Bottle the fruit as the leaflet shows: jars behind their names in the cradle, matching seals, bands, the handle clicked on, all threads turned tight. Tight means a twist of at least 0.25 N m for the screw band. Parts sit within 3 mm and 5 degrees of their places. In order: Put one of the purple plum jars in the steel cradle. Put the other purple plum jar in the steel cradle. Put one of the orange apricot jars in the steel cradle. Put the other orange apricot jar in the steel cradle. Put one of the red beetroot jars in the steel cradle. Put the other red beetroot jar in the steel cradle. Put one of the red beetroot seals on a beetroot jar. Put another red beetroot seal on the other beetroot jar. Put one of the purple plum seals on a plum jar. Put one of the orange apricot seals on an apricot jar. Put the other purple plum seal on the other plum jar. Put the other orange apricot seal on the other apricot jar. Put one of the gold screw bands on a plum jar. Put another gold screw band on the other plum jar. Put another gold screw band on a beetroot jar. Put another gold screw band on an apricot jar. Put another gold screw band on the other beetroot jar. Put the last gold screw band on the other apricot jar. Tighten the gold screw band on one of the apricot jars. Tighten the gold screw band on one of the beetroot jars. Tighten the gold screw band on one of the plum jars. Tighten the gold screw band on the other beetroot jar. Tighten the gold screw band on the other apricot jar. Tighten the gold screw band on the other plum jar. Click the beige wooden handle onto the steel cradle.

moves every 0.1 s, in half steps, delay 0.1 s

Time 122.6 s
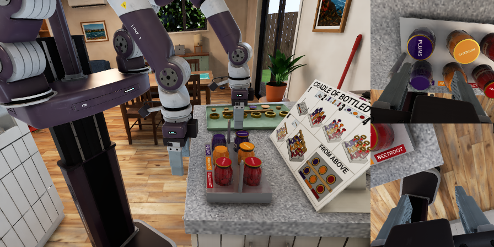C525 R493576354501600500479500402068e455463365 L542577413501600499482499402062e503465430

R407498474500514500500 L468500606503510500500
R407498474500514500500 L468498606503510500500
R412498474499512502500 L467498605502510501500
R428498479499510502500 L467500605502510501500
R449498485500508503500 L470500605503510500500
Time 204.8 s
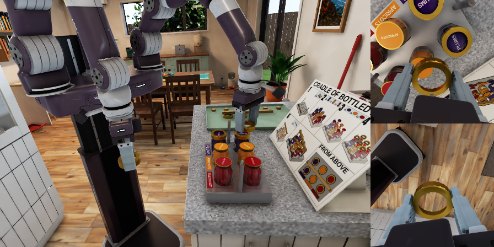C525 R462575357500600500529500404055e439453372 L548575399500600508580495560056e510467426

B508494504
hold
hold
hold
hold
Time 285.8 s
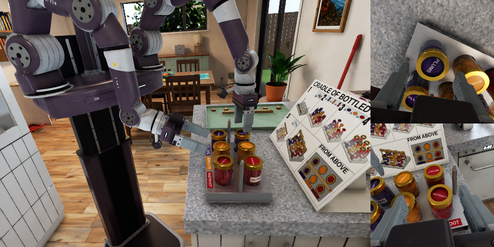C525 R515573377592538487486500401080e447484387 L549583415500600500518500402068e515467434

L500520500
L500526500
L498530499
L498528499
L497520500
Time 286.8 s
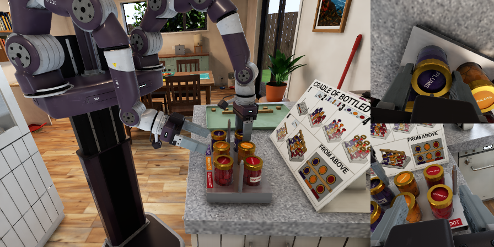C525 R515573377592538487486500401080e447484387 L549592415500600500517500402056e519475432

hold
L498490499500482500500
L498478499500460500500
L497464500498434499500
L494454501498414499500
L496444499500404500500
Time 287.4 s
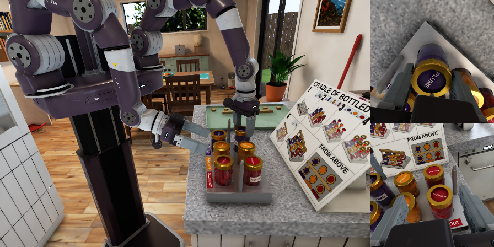C525 R515573377592538487486500401080e447484387 L549588415500600500553500415056e517471433

R498498503 L498438499500404500500
R508498516500498500500 L498432499500402500500
R519498534500492500500 L497428500500402500500
R533500557500486500500 L497428500498404499500
R543500577500484500500 L497428500498404499500
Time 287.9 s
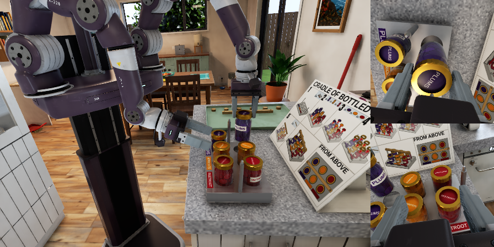C525 R519573383592538490490500401080e448484389 L549570415500600500600500493056e511460436

R548498583500482500500 L497428500499404502500
R548498586500480500500 L497430500499406502500
R547500585500480500500 L498444499500424500500
R545500581500480500500e508508516 L497460498500448500500e492478504
R537498565502484501500e510514520 L497476498500474500500
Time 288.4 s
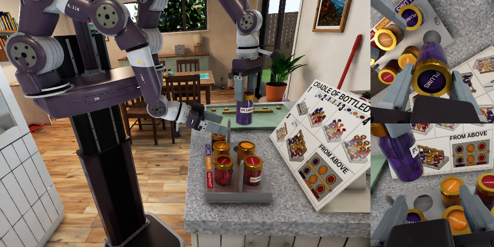C525 R533574406593537506506500400080e453487399 L549554415500600500574500567056e504450440

R524498548500490500500e511510516
R509498524500494500500e507506508
Re503502500
hold
hold
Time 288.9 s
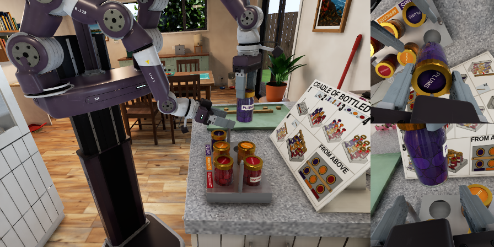C525 R538573414592538512513500401080e454489403 L549552415500600500569500572056e504448440

hold
hold
R518498503
R538496506
R554494505 L497496500
R558492506500500500497
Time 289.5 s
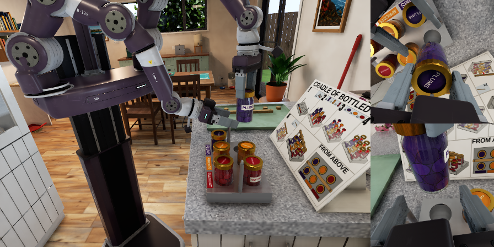C525 R542573415592538512513500401080e456491403 L549552415500600500569500572056e504448440

R544494505
R525496503500500500497
R509496502 L494494501500498500500
R500494500501500498497
R494498501 L496496499501498498500
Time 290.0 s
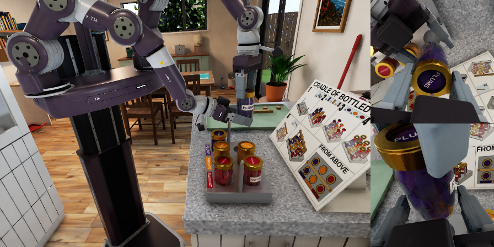C525 R553573415592538512513500401074e460494403 L549552415500600500569500573056e504448440

R496498502500500500497 L496496499501502498500
R497498500 L497496500500522500500
R497498500500500500497 L497496500500546500500
L497496500500572500500
R496498499500500500497 L496496499500592500500
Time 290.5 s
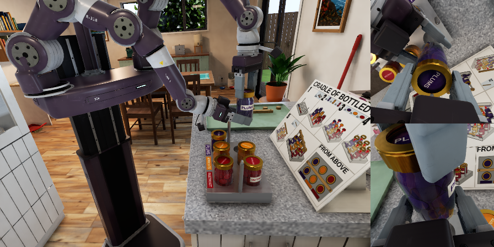C525 R553573416592538512513500401065e460494403 L549553415500600500580500560056e504448440

L496496499500600500500
R497496500500500500497 L496496499500602500500
L497496500500602500500
R497498500498500499497 L497496500500602500500
R497498500 L496496499500604500500
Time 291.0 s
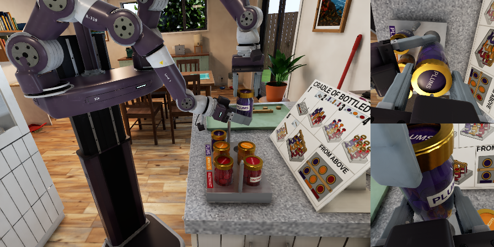C525 R553573416592538512513500401060e460494403 L549553415501600500596500471056e504448440

R497498500500500500497 L496496499500604500500
L496496499500602500500
R496498499501498498497 L496496499500602500500
R496498499501498498497 L496496499500602500500
R497498500500500500497 L496496499500602500500
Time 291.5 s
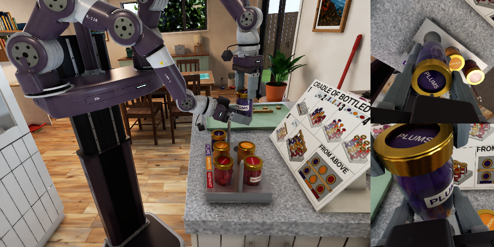C525 R553573416592537513514500401058e460494403 L549553415500600500528500404056e504448440

R497498500500500500497 L497496500501602498500
R496498502500500500497 L496496499501602498500
R496498499502500501497 L496496499500604500500
R497498500502500501497 L496496499498602499500
R497496500 L497496498498602499500
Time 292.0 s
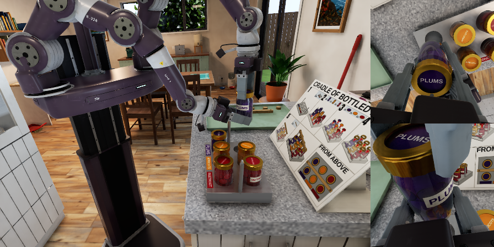C525 R553573416592538512513500401058e460494403 L549553415500600501436501423056e504449440

L496496499500602500500
R497496500501500498497 L497496500500602500500
R497498500501500498497 L497496500500604500500
L496496499500604500500
L496496499500604500500
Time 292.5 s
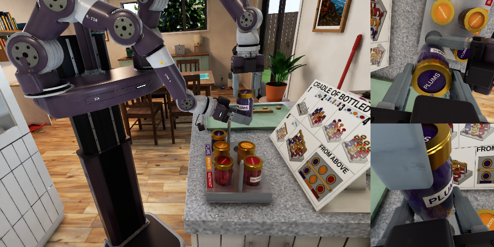C525 R553573416592538512513500401058e460494403 L549553415501600500401501511056e504449440

L496496499500602500500
L497496500500596500500
R496496499501500498497 L497496500500560500500
L496494499501522498500
hold
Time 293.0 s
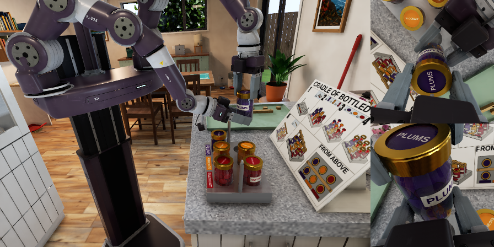C525 R553573415592538511512500401058e460494403 L549553415500600500442500581056e504449440

R496498502500496500497 L496496499
R496498502500496500497 L497496500500504500500
hold
R497498500498498499497
R497498500500498500497
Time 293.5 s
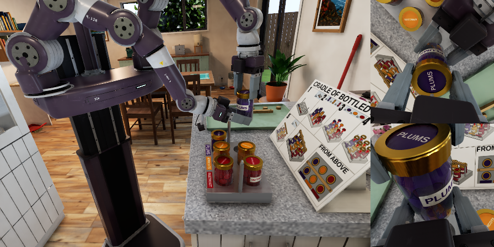C525 R553573416592538512513501401058e460494403 L549553415500600500444500583056e504449440

R496496502500498500497
R496496499500500500497
R496498499500498500497
R497498500500498500497 L496496499500512500500
L496496499500534500500
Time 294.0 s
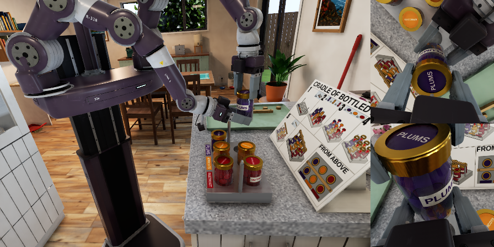C525 R553573415592538512513500401058e460494403 L549553415500600500445500583056e504449440

L497496500500536500500
R496496502498498499497 L497496500500518500500
hold
hold
hold
L496496499501522498500
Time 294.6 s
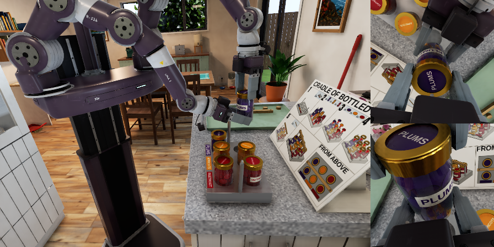C525 R553573416592538512513500401057e460494403 L549553415500600500461500592055e504449440

L496496499501540498500
L496496499500530500500
hold
hold
R497498500500496500523
